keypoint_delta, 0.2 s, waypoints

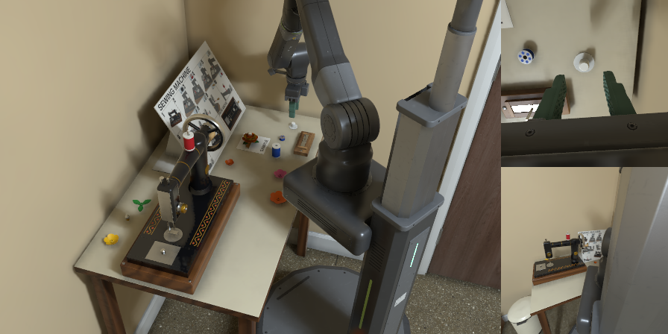R 154 1157 1592, 0 100 0, 30 0 95, 42. Base. Camera 1231, 0 67 74, 100 0 0

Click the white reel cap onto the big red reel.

R501510500502500508497501492 B500500500
